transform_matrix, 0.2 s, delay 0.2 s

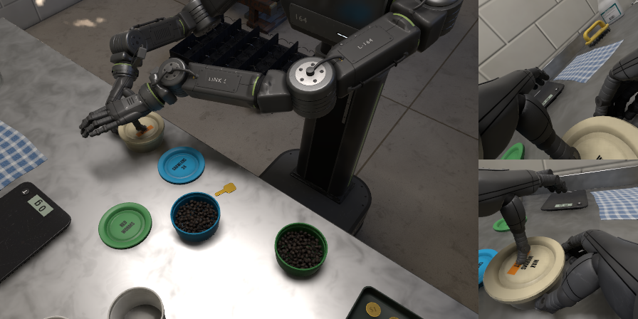R 528 -273 26, 13 73 -67, 98 -18 0, 67, tips 13 -1 104, 17 79 105, 3 79 105, -10 79 102, -24 80 90. L 598 -252 64, 38 -24 -89, -82 36 -45, 81, tips 13 32 89, 18 -110 89, 4 -111 91, -10 -111 88, -26 -105 71. Camera 933 388 770, -50 -40 -77, -62 78 0
right matrix: 0.117 0.985 0.130 0.528 0.657 -0.175 0.733 -0.273 0.745 -0.001 -0.668 0.026; gripper: 0.067; thumb: 0.013 -0.001 0.104; index: 0.017 0.079 0.105; middle: 0.003 0.079 0.105; ring: -0.010 0.079 0.102; little: -0.024 0.080 0.090
left matrix: -0.427 -0.820 0.382 0.598 -0.903 0.360 -0.236 -0.252 0.056 -0.445 -0.894 0.064; gripper: 0.081; thumb: 0.013 0.032 0.089; index: 0.018 -0.110 0.089; middle: 0.004 -0.111 0.091; ring: -0.010 -0.111 0.088; little: -0.026 -0.105 0.071

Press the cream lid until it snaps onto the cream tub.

right matrix: 0.118 0.985 0.130 0.528 0.657 -0.175 0.733 -0.273 0.745 -0.002 -0.667 0.026; gripper: 0.045; thumb: 0.013 0.009 0.105; index: 0.017 0.072 0.106; middle: 0.003 0.076 0.105; ring: -0.010 0.073 0.102; little: -0.023 0.075 0.092
left matrix: -0.420 -0.821 0.387 0.598 -0.906 0.355 -0.231 -0.252 0.052 -0.448 -0.893 0.049; thumb: 0.013 0.031 0.089; middle: 0.004 -0.110 0.091; ring: -0.010 -0.110 0.088; little: -0.025 -0.105 0.071
